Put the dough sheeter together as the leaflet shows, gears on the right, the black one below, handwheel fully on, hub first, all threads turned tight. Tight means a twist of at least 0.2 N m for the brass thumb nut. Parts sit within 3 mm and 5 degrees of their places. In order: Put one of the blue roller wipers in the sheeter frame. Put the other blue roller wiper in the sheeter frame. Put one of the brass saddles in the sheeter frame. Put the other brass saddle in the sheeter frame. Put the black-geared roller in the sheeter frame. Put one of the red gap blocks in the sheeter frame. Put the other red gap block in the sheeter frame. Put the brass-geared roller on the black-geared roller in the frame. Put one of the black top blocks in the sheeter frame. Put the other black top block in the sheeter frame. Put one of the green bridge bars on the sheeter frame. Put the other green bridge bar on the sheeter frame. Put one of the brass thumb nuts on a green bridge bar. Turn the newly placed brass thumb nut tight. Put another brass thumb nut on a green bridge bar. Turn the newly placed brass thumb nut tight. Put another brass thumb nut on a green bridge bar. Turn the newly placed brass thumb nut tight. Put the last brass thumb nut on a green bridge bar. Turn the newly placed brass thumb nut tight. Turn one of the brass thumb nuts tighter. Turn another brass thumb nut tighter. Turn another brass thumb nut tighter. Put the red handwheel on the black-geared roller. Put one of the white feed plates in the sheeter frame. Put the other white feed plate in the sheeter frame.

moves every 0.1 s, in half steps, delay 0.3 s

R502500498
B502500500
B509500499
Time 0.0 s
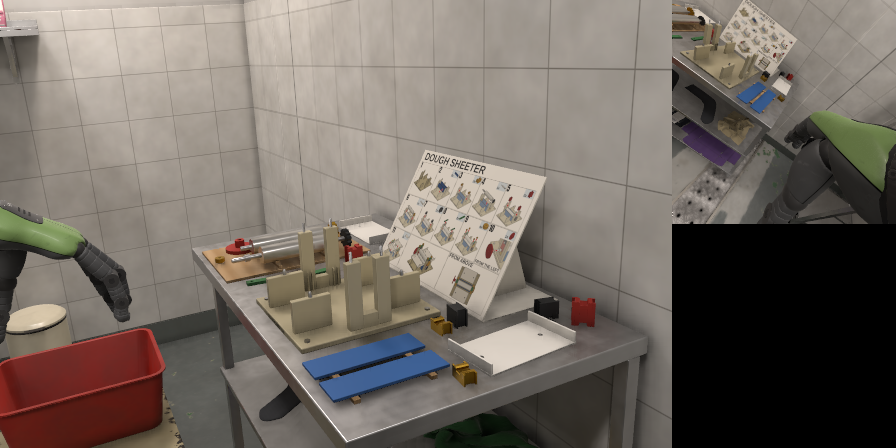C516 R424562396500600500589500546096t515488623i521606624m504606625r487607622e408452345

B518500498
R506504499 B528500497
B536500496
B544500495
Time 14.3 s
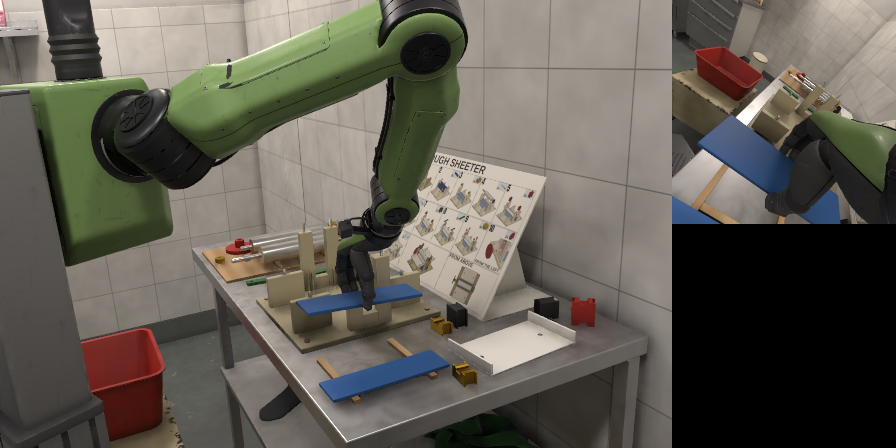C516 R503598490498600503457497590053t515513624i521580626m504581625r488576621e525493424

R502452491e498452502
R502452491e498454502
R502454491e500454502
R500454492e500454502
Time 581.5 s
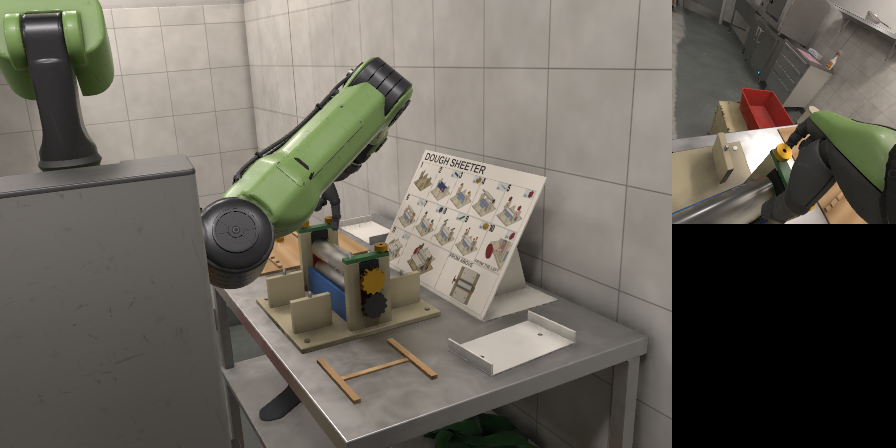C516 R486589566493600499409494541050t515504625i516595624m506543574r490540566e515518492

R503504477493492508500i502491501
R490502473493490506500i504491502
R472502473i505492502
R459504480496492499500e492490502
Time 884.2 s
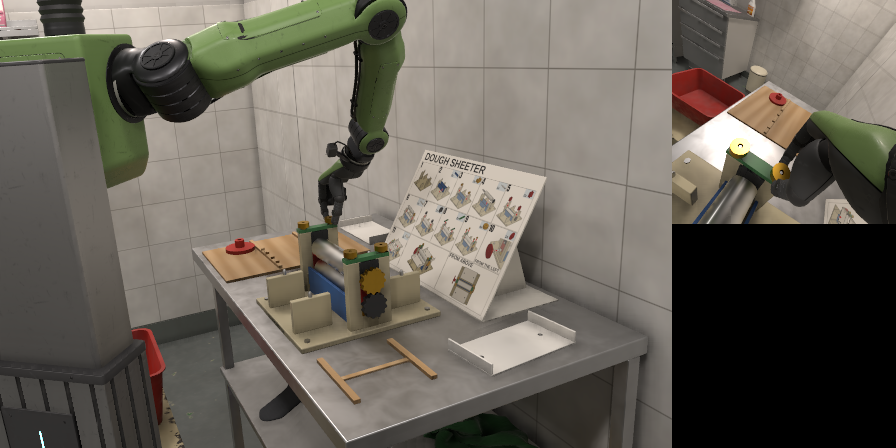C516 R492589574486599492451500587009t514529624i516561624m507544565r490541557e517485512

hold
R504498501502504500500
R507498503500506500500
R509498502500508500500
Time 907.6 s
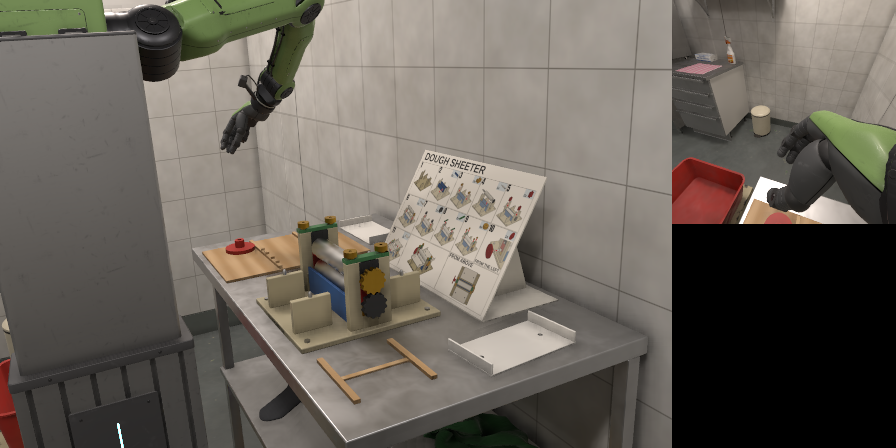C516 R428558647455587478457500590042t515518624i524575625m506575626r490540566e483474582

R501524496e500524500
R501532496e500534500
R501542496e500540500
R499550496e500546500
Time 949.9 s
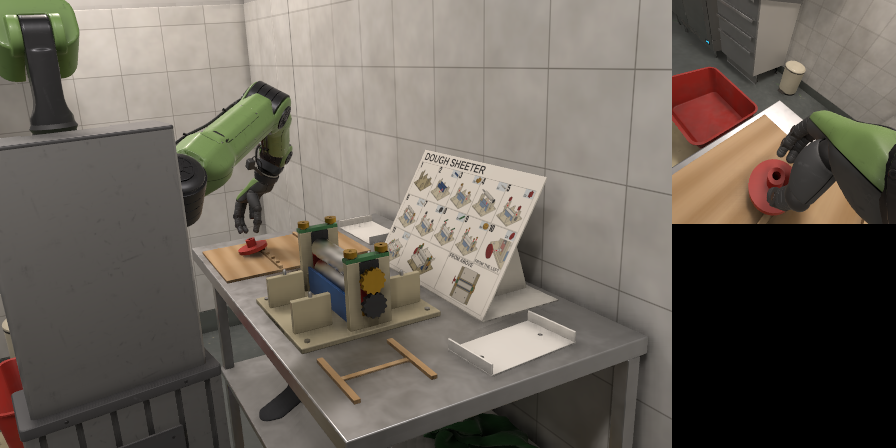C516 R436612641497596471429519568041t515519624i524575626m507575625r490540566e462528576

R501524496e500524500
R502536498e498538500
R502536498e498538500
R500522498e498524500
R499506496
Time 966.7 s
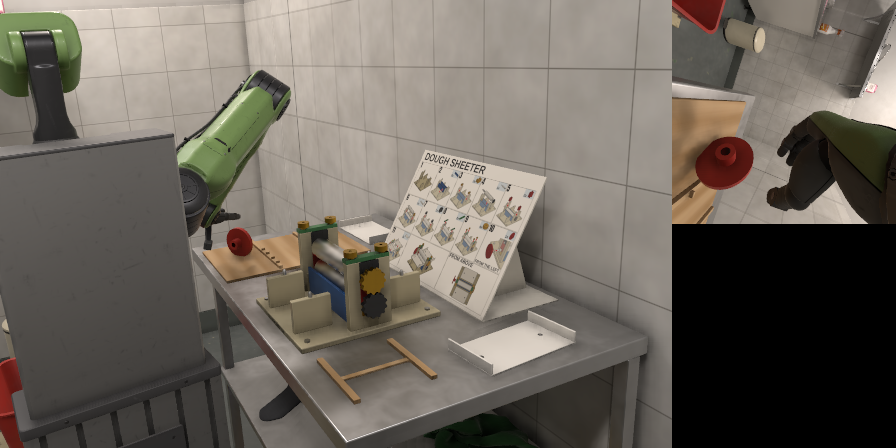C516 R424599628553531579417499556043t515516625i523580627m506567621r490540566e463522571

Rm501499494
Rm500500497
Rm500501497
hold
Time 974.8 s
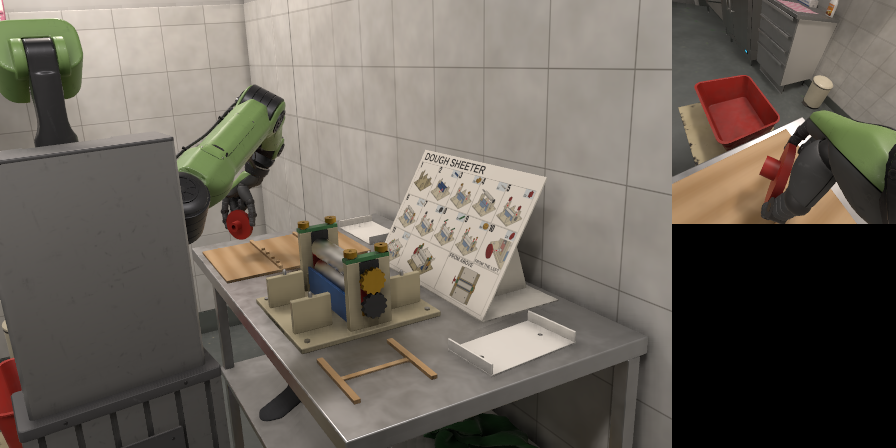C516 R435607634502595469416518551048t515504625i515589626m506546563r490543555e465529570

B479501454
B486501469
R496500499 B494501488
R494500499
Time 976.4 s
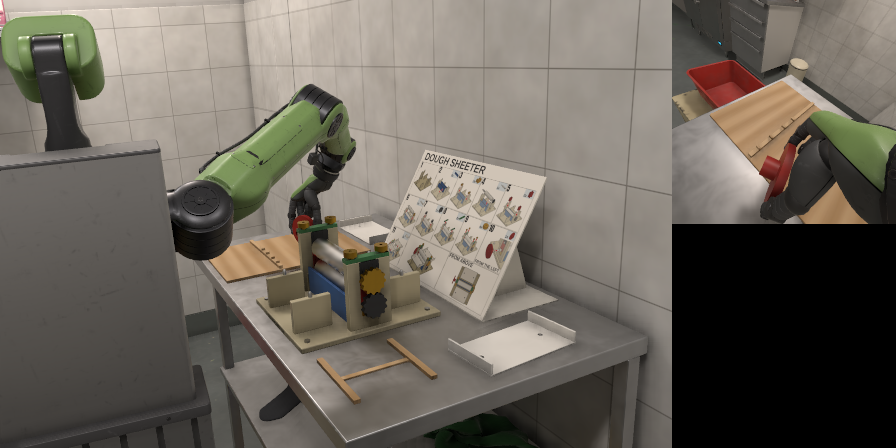C516 R475606612495595470428518567048t516504625i515589626m506546563r490543555e489529546

R500464492e500462500
R501478494e500476500
R501492496
hold
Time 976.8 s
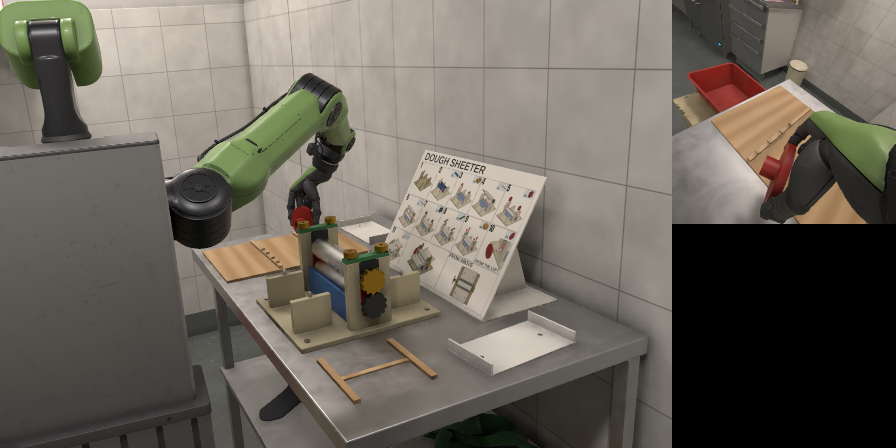C516 R475599612495595470428518567048t516504625i515589626m506546563r490543555e489521546

hold
hold
R500500490500490498500
R499504484500480498500
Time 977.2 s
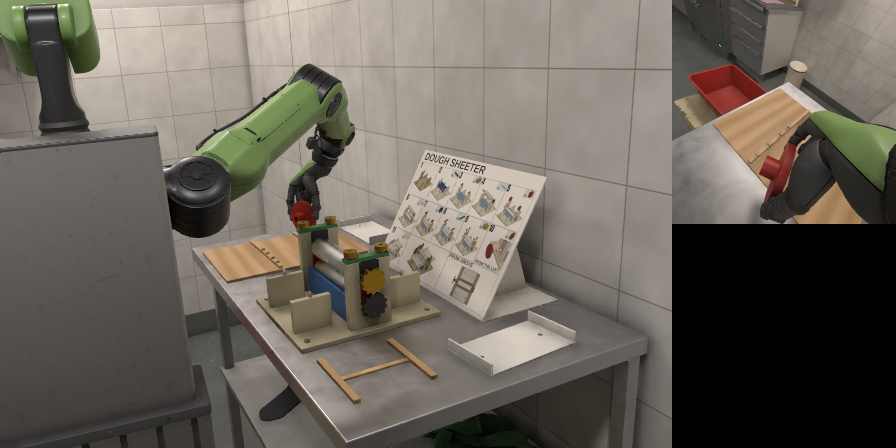C516 R475597612495595470428518567048t516504625i515589626m506546563r490543555e489520546

R499510478502472498500
R498514474500466498500t500520499
R500514471500464498500
R500512473500464500500
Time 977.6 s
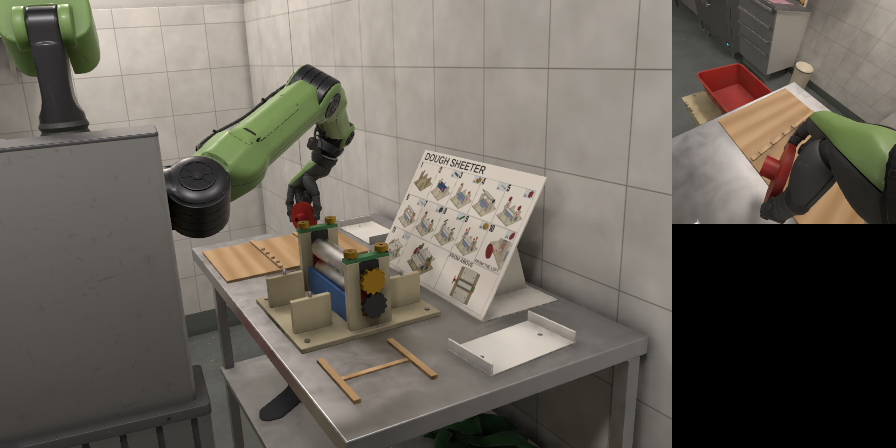C516 R475598611499595469423519562048t516504625i515589626m506546563r490543555e489520546

R500512473500464500500
R500512471498462502500
R500512471498464502500
R500512473499464504500
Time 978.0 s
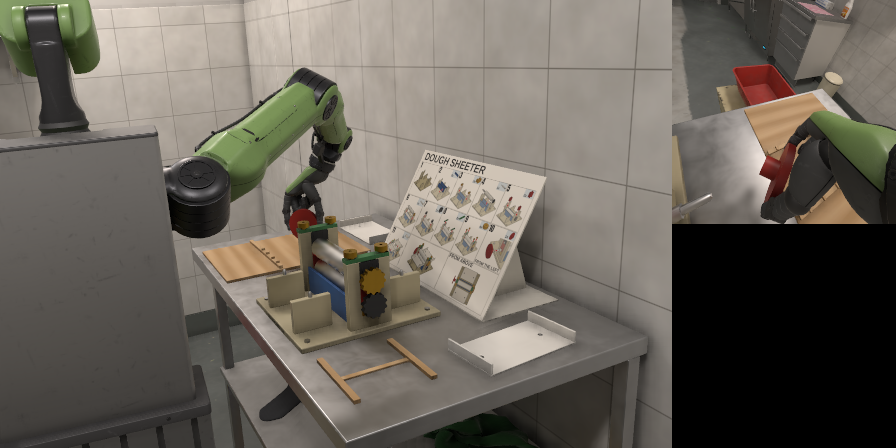C516 R475602605509595471409519536048t516504625i515589626m506546563r490543555e486522548

R500512473499464504500
R498510474499464506500
R498508474498464509500
R498508474498464509500
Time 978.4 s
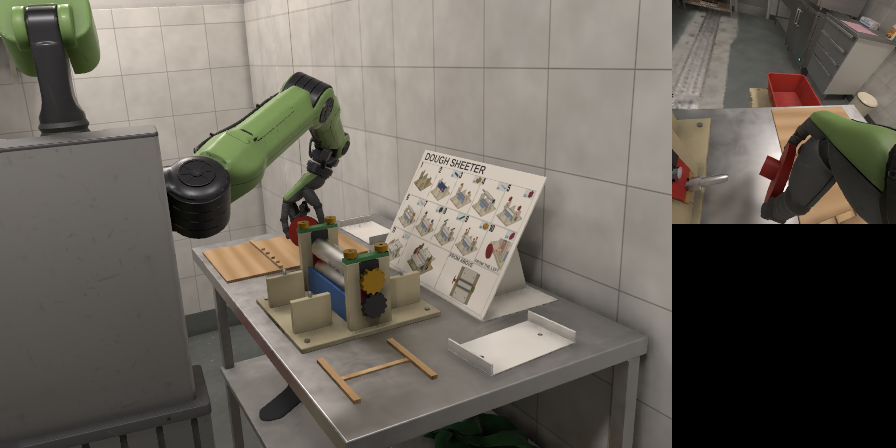C516 R475605600514595473402517509048t516504625i515589626m506546563r490543555e484524551

R499508476498466511500
R499508476498466511500
R499506478498470511500
R500506482498476511500
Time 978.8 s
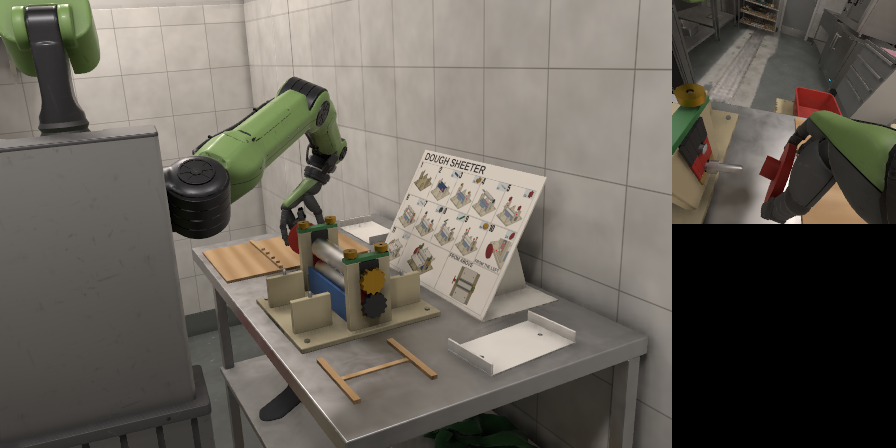C516 R475607596515596476402512485048t516504625i515589626m506546563r490543555e483526552

R499502486500482508500
R499500488499488506500
R500500490498494502500
R501500494
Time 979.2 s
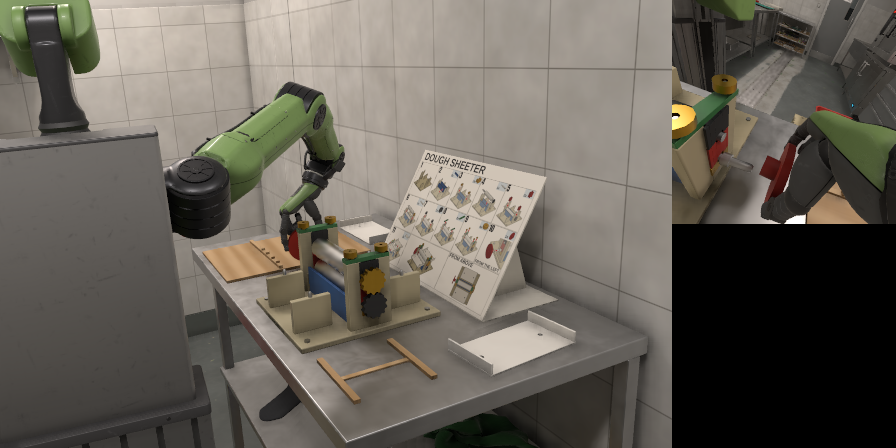C516 R475609592512597478408503462048t516504625i515589626m506546563r490543555e481528554

hold
R501498496500500500500
hold
R501508496e500510500
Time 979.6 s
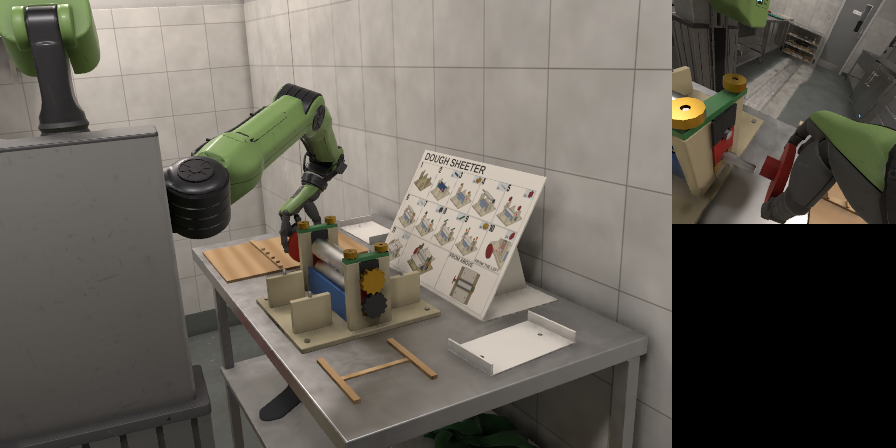C516 R474609592512597478409501458048t516504625i515589626m506546563r490543555e480528554

R501520496e500522500
R501526496e500528500
R499520496e500522500
R499508496
hold
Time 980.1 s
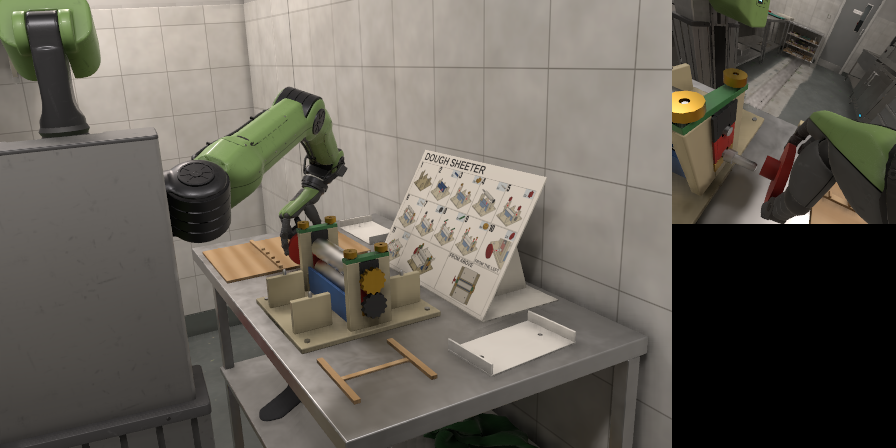C516 R474612591512597478409501458048t516504625i515589626m506546563r490543555e480531554

hold
hold
R505500493500500502500
R506500491
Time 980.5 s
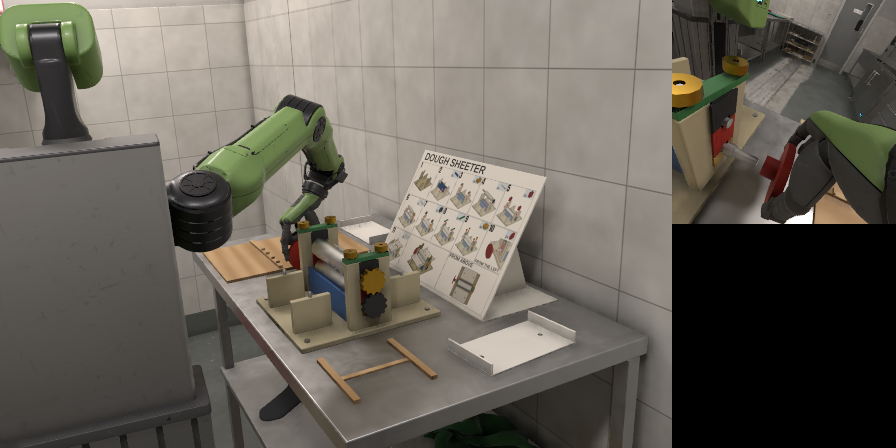C516 R474614592512597478409501458048t516504625i515589626m506546563r490543555e480534554

R504498491498502502500
hold
R501498496500500500500
hold
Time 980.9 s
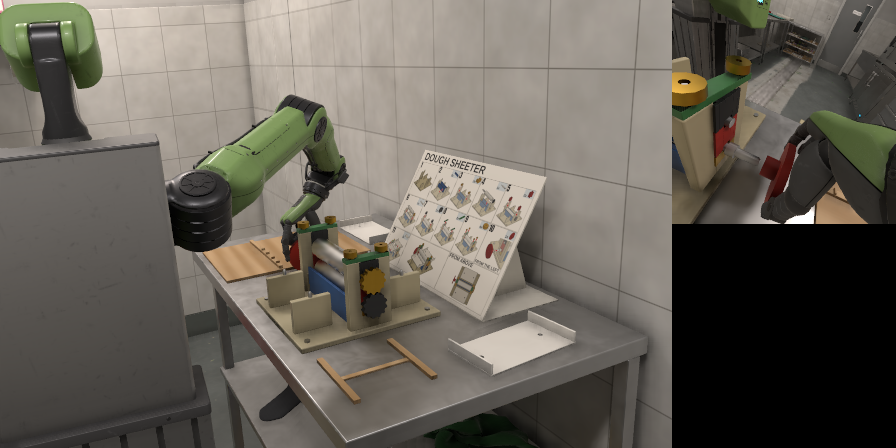C516 R475615591510597478409500458048t516504625i515589626m506546563r490543555e481534554

hold
R504498489498500502500
R507498484499500504500
R507498484499500506500
R507498484497500507500
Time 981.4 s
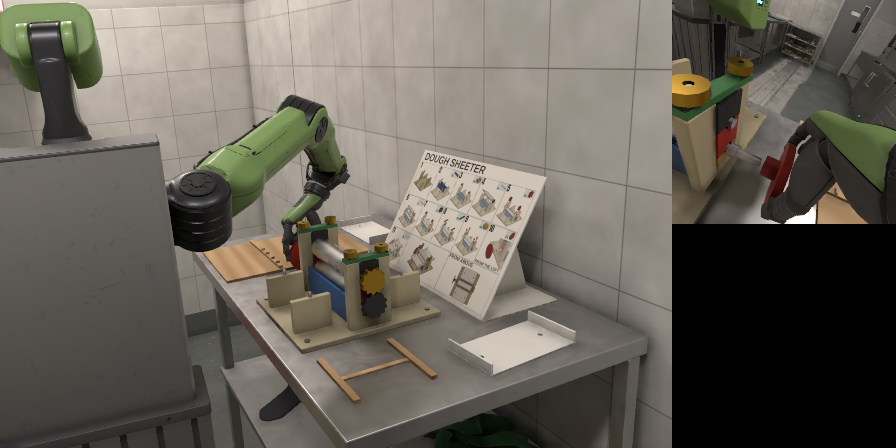C516 R475614591510597477409500458048t516504625i515589626m506546563r490543555e481534554

R505498487
hold
hold
hold
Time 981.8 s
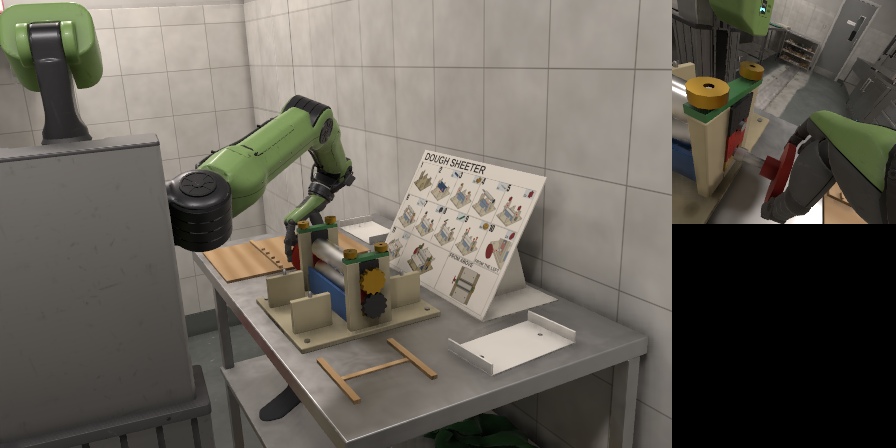C516 R476614588506597476409495458048t516504625i515589626m506546563r490543555e484534552

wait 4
R504498491498500502500
R507498484497500505500
R508498482497500507500
R509498484497500507500
R507498484497500505500
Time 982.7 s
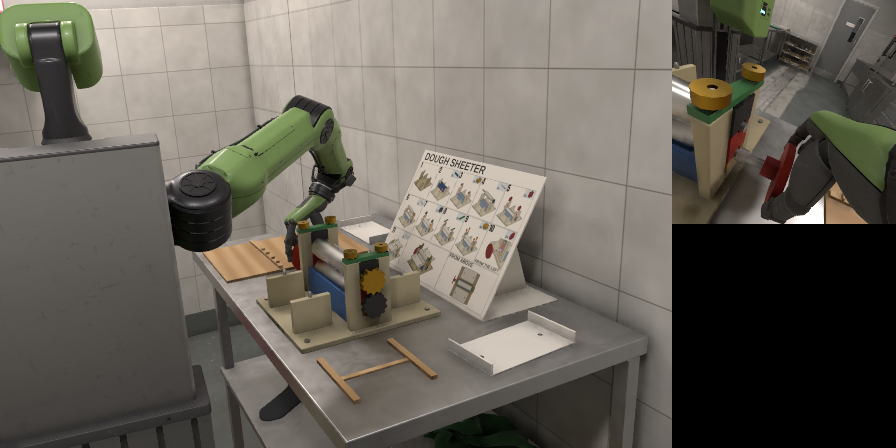C516 R477614587505597475409494458048t516504625i515589626m506546563r490543555e485534552

R507498484497500505500
R506498482497500507500
R507498484497500507500
R506498489
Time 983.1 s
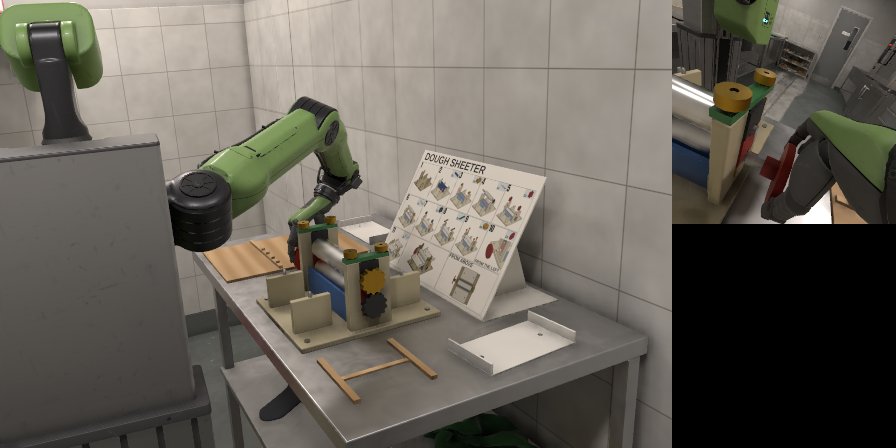C516 R478614584501596473410489458048t516504625i515589626m506546563r490543555e488535551

hold
hold
Rt501515500i500484499
Rt500505500i500495500
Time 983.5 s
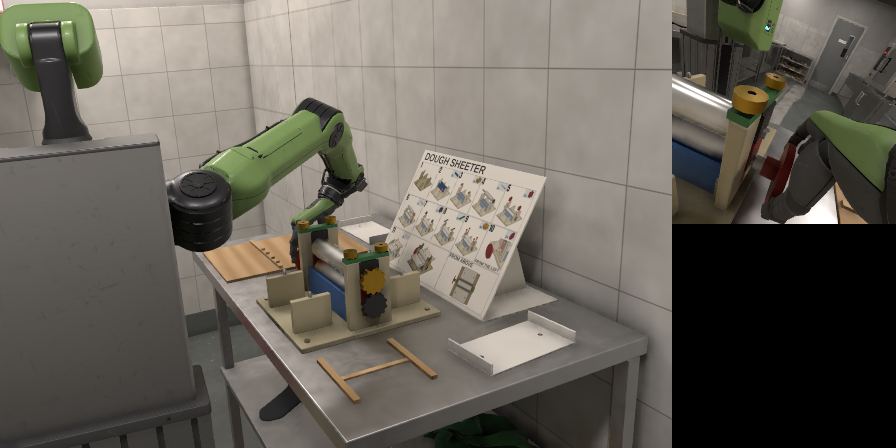C516 R479614582497596471410485459048t516504625i515589626m506546563r490543555e489536550

Rt500499500i500501500
Rt500498500i501502500
Rt500497500i500503500
Rt500496500i500504500
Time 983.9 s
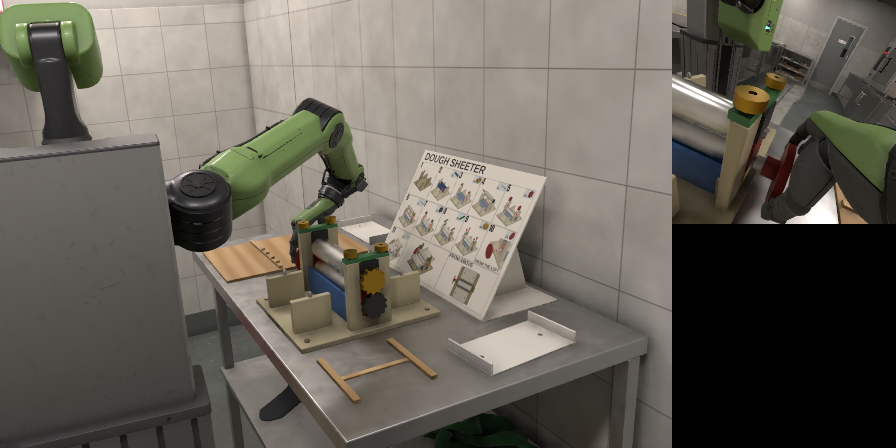C516 R479614582497596471410485459049t515504625i515590625m506546563r490543555e489536550

Rt500494500i500505500m500499505r500498505
Ri500504500m500499506r500499505
Ri500503500m500500506r500499505
Rm500500506r500499506
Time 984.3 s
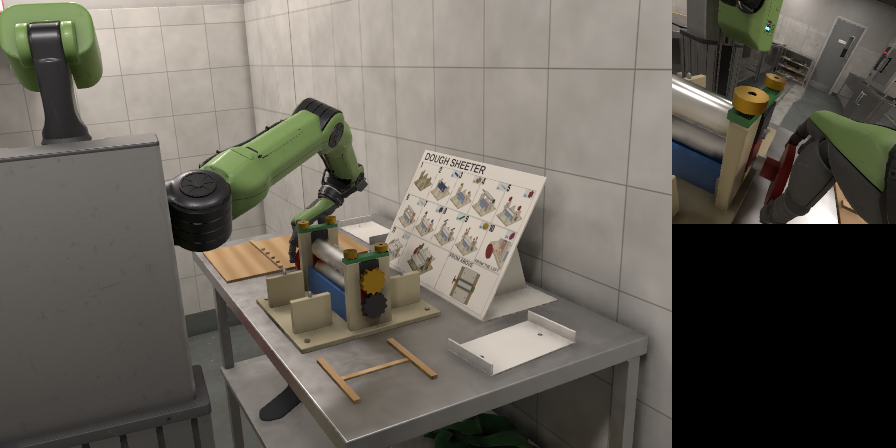C516 R479614582497596471410485459056t515499624i515594626m506546563r490543556e489536550

R499500496m500499505
R493500506503500495500m500499504r500499504
R489498515504500491500
R486498519506500489500
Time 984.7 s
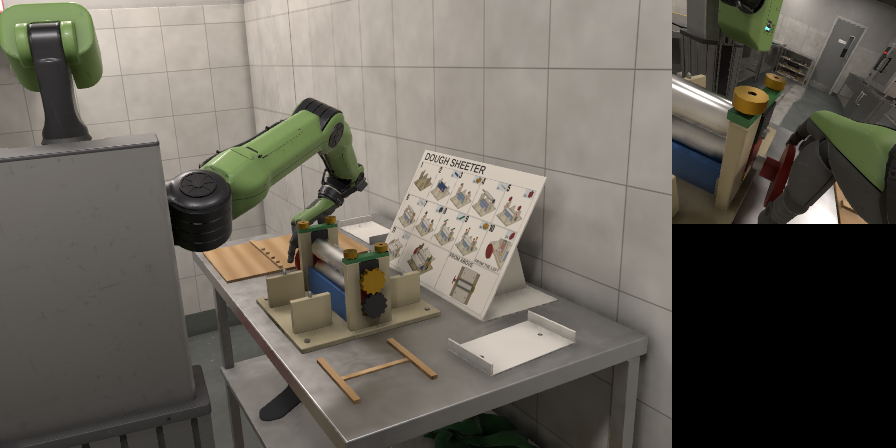C516 R479614582497596471410485459061t515496624i515598626m506545571r490541563e489536550

R488500519506500489500
R492500510
hold
R501498496
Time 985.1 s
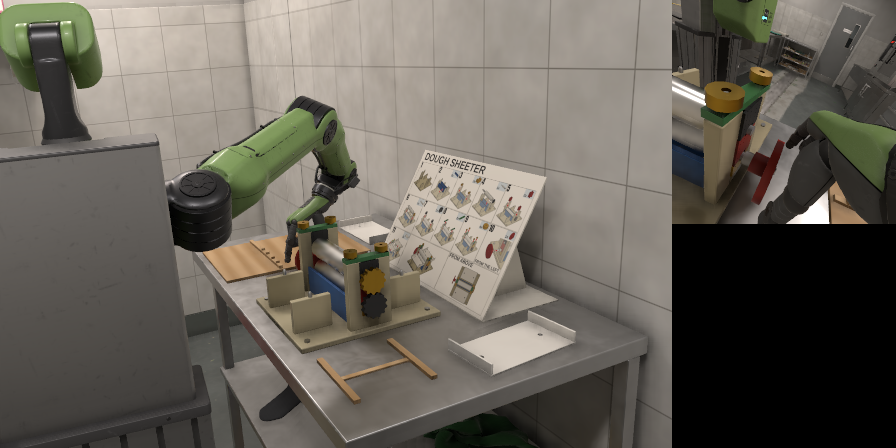C516 R477614586504597474409492458061t515495624i515598626m506544574r490540566e486535551

hold
hold
hold
R501494496
R501484496e500484500
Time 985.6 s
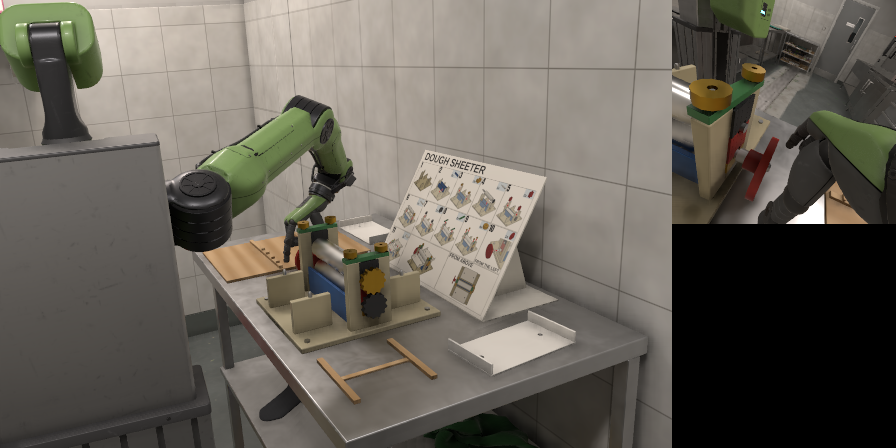C516 R476614587506597475409494458061t515495624i515598626m506544574r490540566e484534552

R501472496e500472500
R501472494e500472500
R501486494
hold
hold
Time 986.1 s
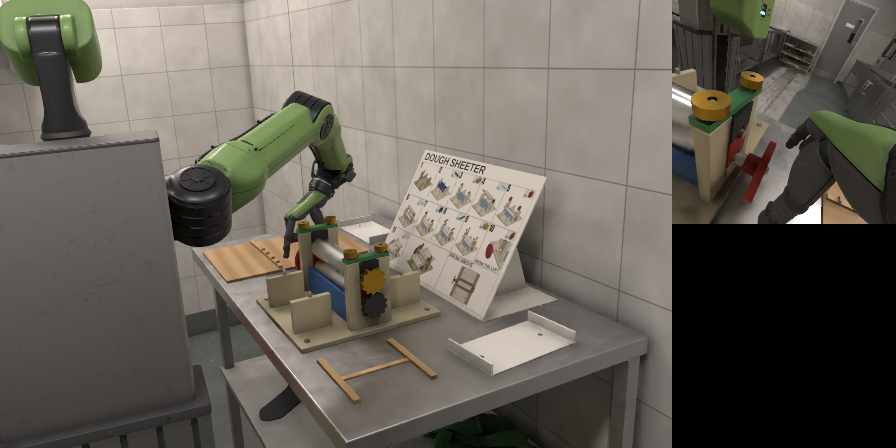C516 R476611588505597475409494458061t515495624i515598626m506544574r490540566e484531552

hold
hold
hold
Rt500498500i501502500m500500508r500500503
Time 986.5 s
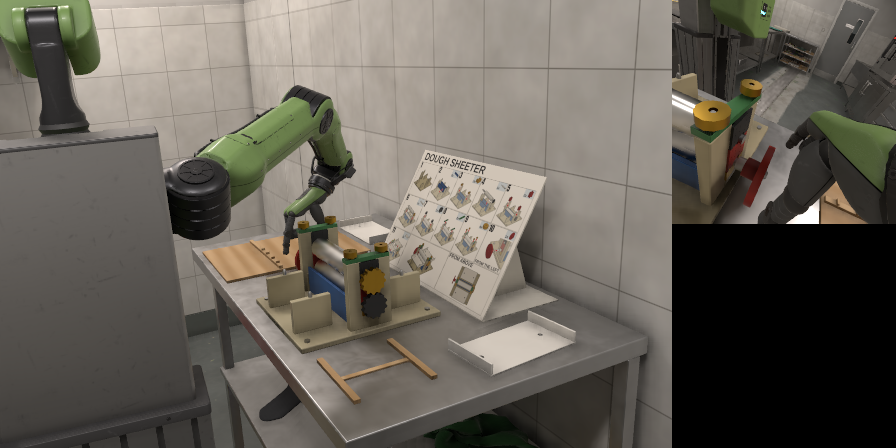C516 R477610587505597475409494458061t515495624i515598626m506544574r490540566e484530552

Rt500496499i504505499m499509529r499499519
Rt500494499i505506499m498536546r498521547
R499498496t500494499i505505499m498559540r497555551
Rm499552520r498560533
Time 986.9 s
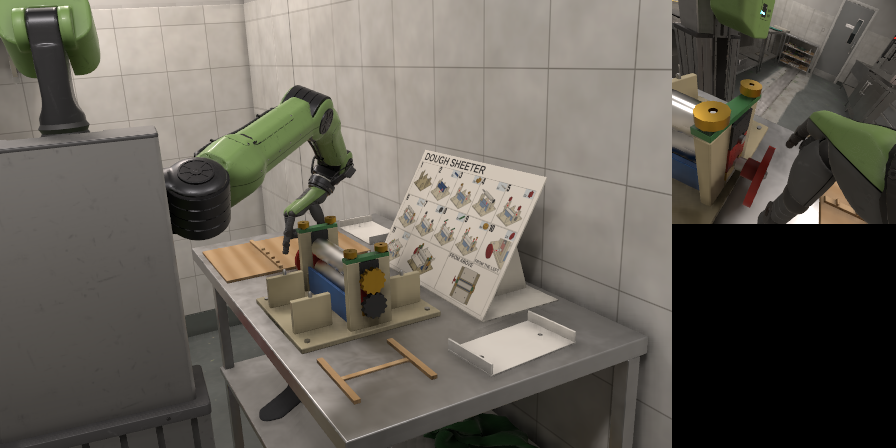C516 R477609587505597475409494458064t515494624i516600625m506544586r490539572e484530552

Rm500526503r499545508
Rm500510499r500518498
Rr500509498
B500500502
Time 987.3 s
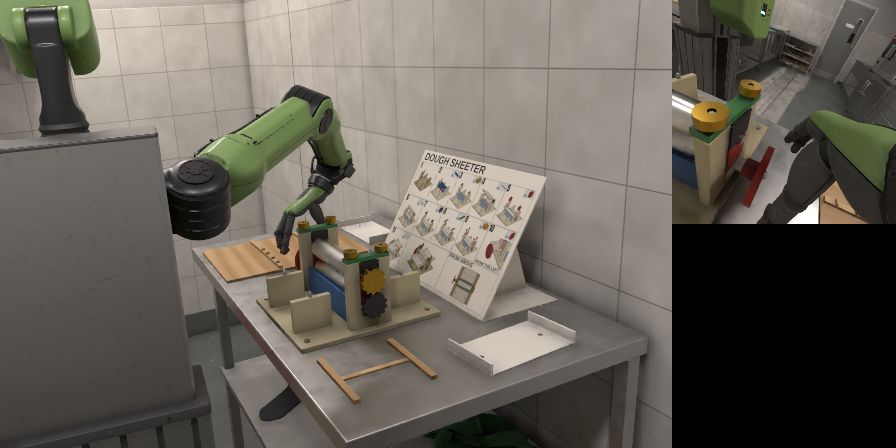C516 R476609588506597475409494458096t515488623i521606624m504603626r487598623e484529552

B500500512
B500500528
B500500540
B500500539
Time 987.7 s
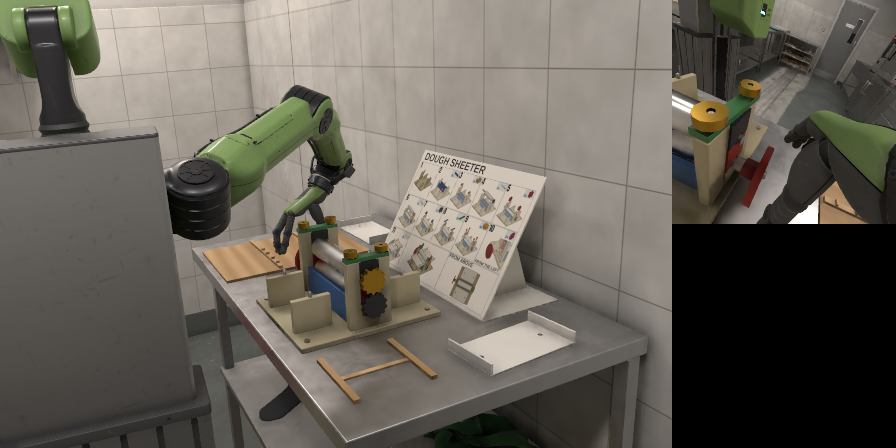C516 R476609588506597475410494458096t515488623i521606624m504606625r487607621e484529552

B500500525
B504500507
B514500498
B529500497
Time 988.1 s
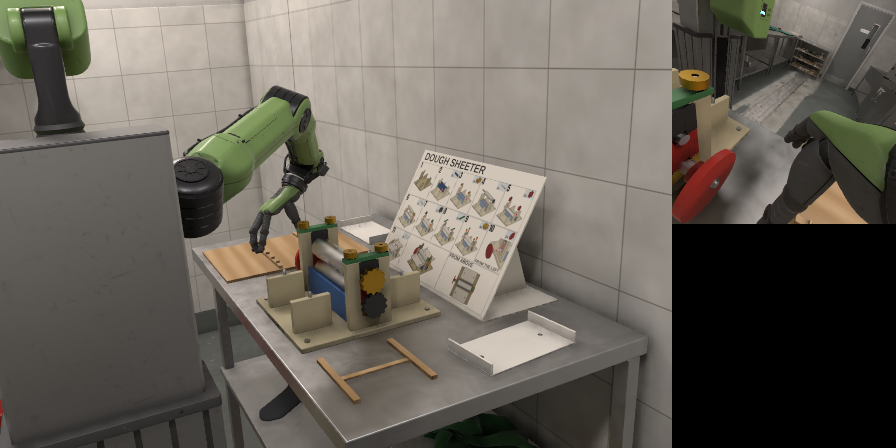C516 R459609595509597476415494448096t515488623i521606624m504606625r487607621e472529560

B542500499
B552500499
B557500500
B558500500
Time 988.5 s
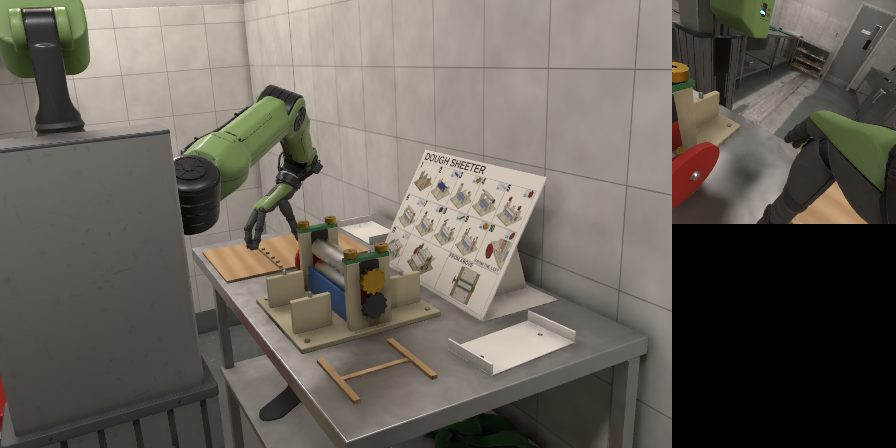C516 R457609601508597476415494448096t515488623i521606624m504606625r487607621e469529566

B554500501
B546500501
B534500501
B520500500
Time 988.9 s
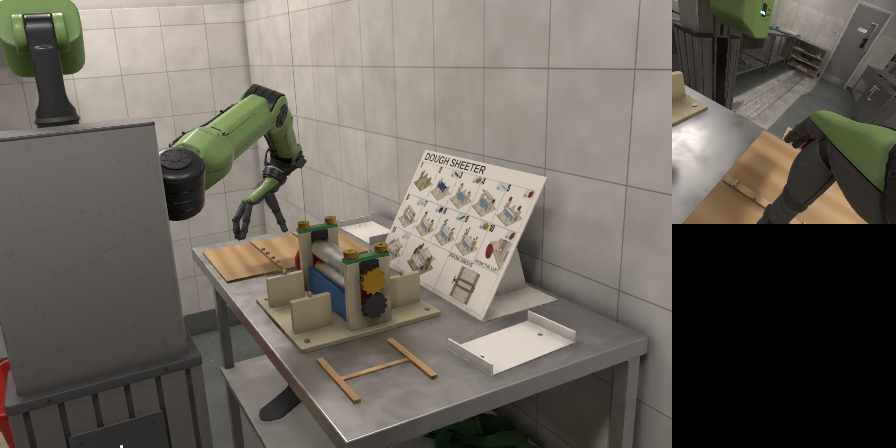C516 R445609627508597476415494448096t515488623i521606624m504606625r487607621e457529593

B507500503
B500500515
B498500533
B499500544
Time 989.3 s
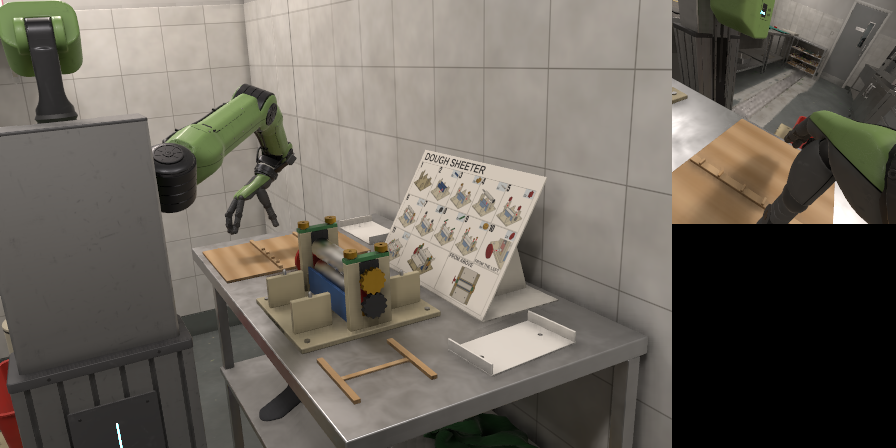C516 R440610637508597475415494448096t515488623i521606624m504606625r487607621e452529602

R494500499 B500500542
B501500527
hold
R501498496
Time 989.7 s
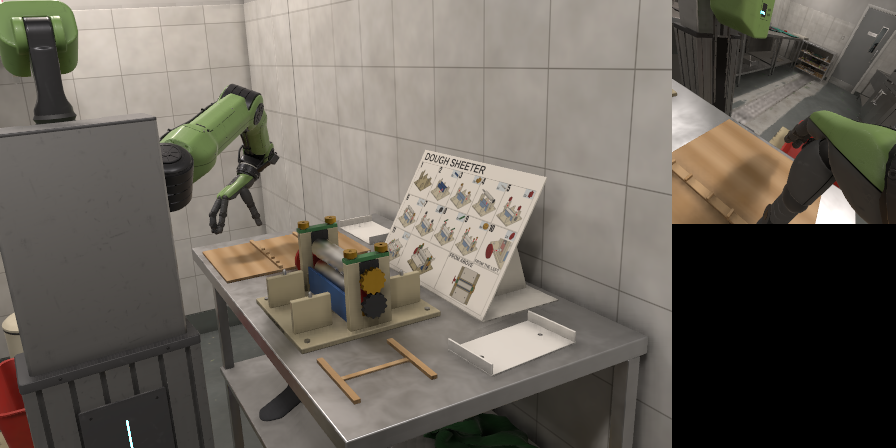C516 R424610641511597477421494439096t515488623i521606624m504606625r487607621e439529608

hold
hold
hold
hold
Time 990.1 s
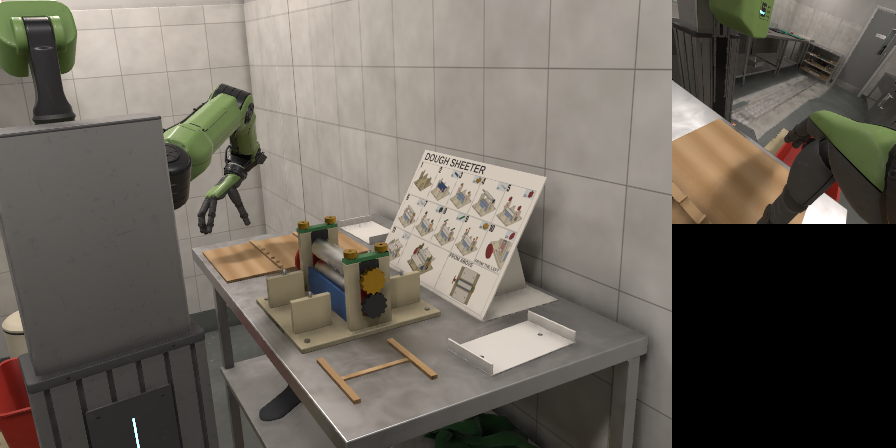C516 R421609641511597477422494437096t515488623i521606624m504606625r487607621e437529609

R505504503506508501500t500512501i500493501m500492500r500492500
R513512512513516503500t500516501i500488501m500488500r500488500
R518516519517522504500t500515500i500487500m500488500r500488500
R520518524519528504500t500512500i500489500m500488500r500488500
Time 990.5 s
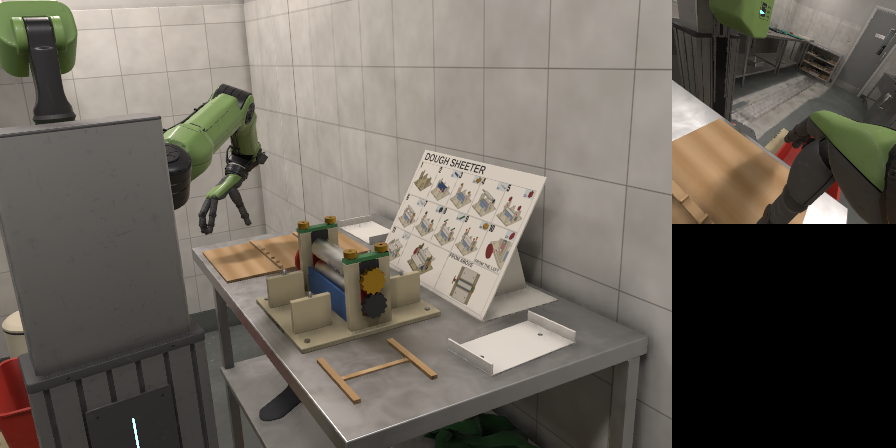C516 R422610642511597478421495439096t515491624i521603625m504605625r487605622e438529609

R518520527521530504500t500514500i500488500m500488500r500488500
R516520529522530506500t500514500i500487500m500488500r500488500
R515518532522530506500t500512500i500488500m500488500r500488500
R515516534521530504500t500510500i500488500m500488500r500488500
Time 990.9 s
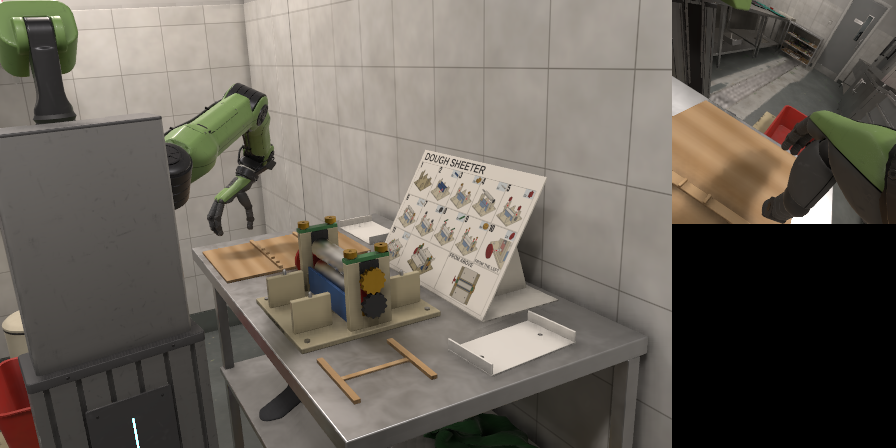C516 R426614648504599491411500455063t515510624i521587625m504588625r487588622e448529606

R515512534521530504500i500493500m500488500r500488500
R516508535522530506500t500501500i500495500m500495500r500495500
R518506535522530506500t500502500i500497500m500496500r500496500
R518504535522530506500t500503500i500497500m500499500
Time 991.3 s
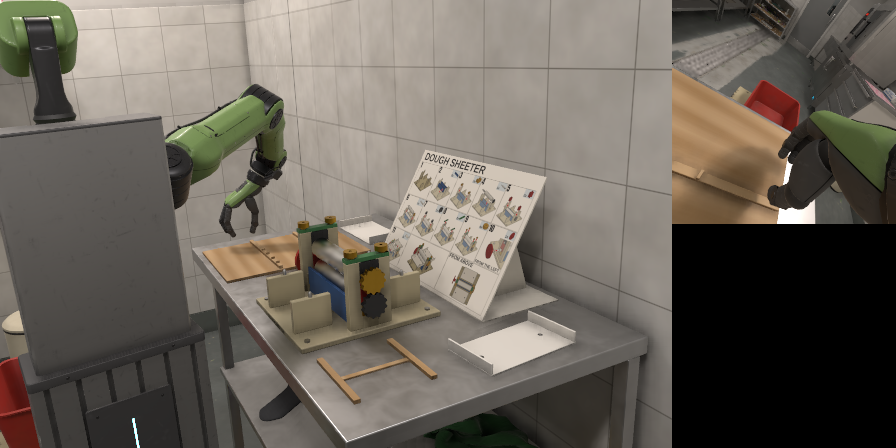C516 R429618657501600506403502477034t515523624i521572625m504572625r487572622e456531602

R518500535520530506500t500501500m500498500
R518498535520530506500t500504499i500496499m500498499
R518498537522530506500t499500500i500501500m500499500
R518496537521532504500i500501500
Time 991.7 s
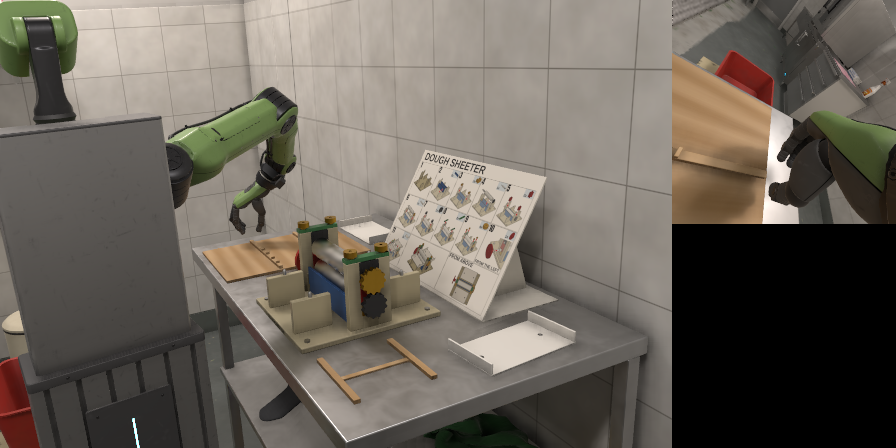C516 R433619665499598520400500498029t515525624i521568625m504569625r487569622e462533599

R520494537519532504500
R522492534519530504500t500499500
R526490533519532504500
R529490533519532504500
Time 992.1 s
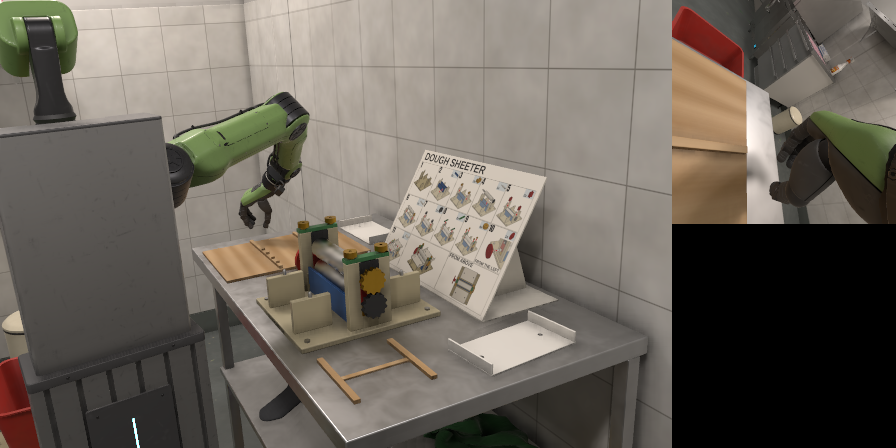C516 R438619674503594534402495521027t515526624i521568625m504568625r487569622e469535595

R533490530519532504500
R534490525519532504500
R533490520518532506500
R532492516516532507500
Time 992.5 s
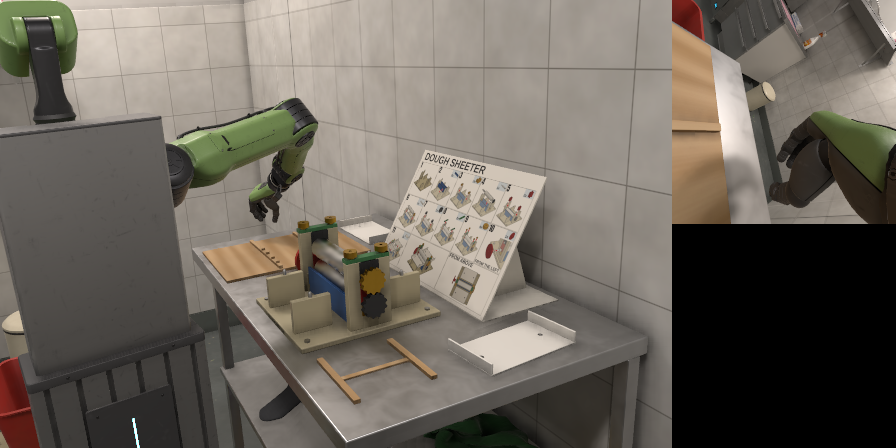C516 R444617683509588546410487543028t515525624i521568625m504568625r487569622e473538591

R532492514516532507500
R534492513514532509500
R535492511514532509500
R537492509514534509500
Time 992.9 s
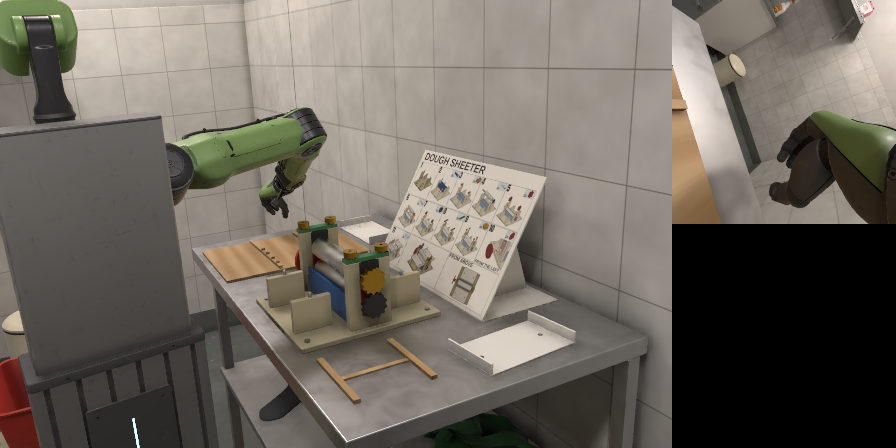C516 R453615688519582554426475563028t515525624i521568625m504568625r487569622e479545586

R539488508512534510500
R542486507512532510500
R542486505512532510500
R544484505512534510500
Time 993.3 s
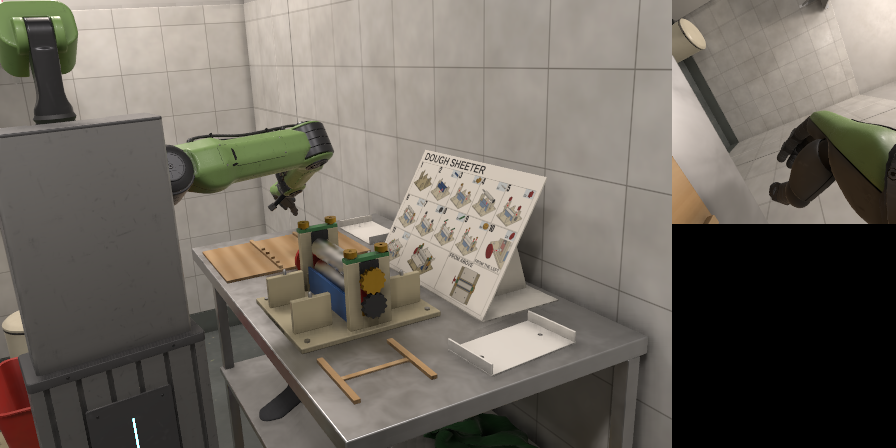C516 R460613691526579556444465575028t515525624i521568625m504568625r487569622e482550584

R544482503512534510500
R544480503513534512500
R544476503513532512500
R541476501512530510500
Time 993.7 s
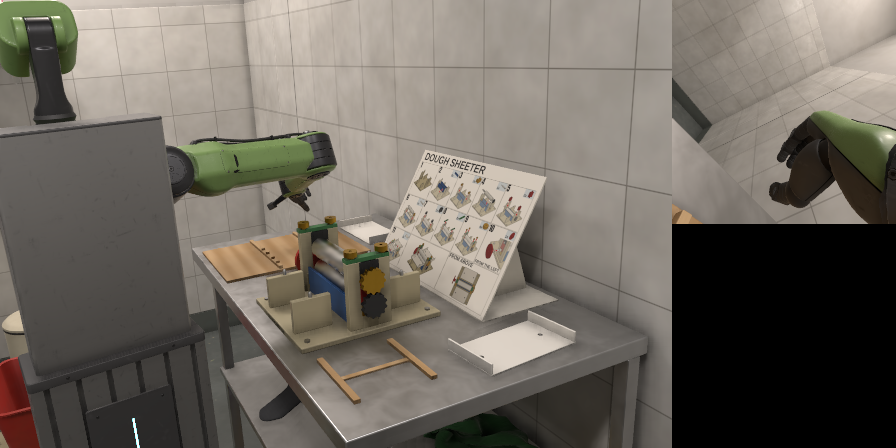C516 R471610693534576556467454583028t515525624i521568625m504568625r487569622e484555581

R524484499508518507500
R508494498
R500498498502502500500
hold
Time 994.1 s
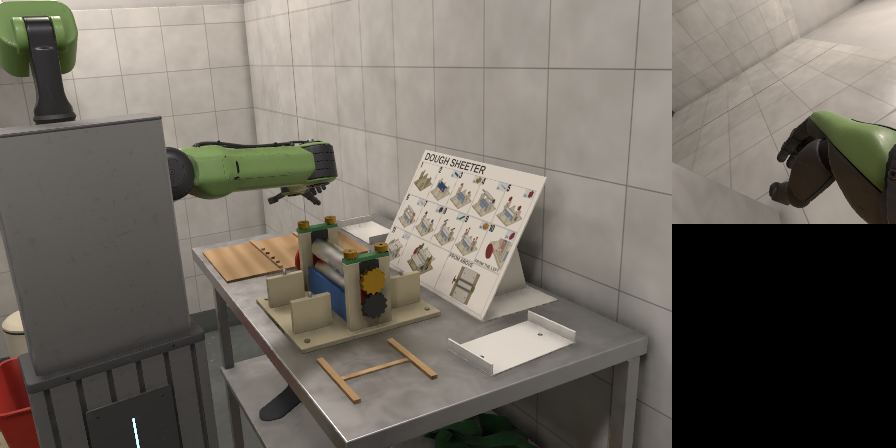C516 R480606694540574554491445583028t515525624i521568625m504568625r487569622e484560580

hold
R518484498505512505500
R536472498510526510500
R542468497513532512500
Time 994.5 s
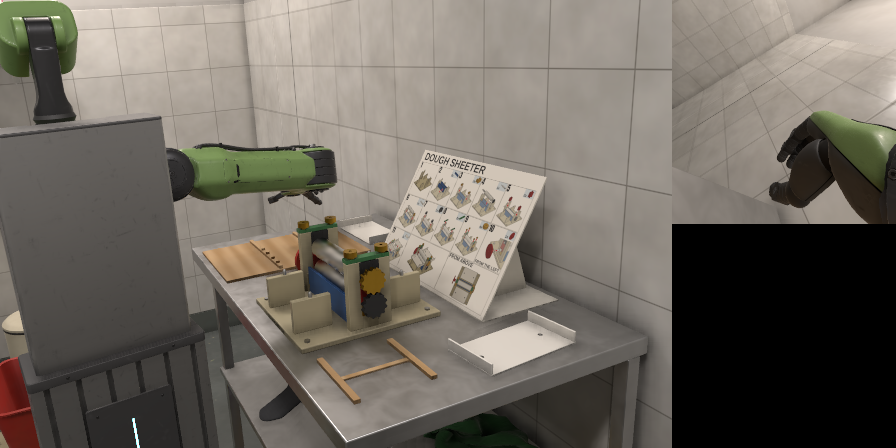C516 R480606694540574554492444582028t515525624i521568625m504568625r487569622e484563580

R544470497513532514500
R544468495513532514500
R543466491513534514500
R543464489513534514500
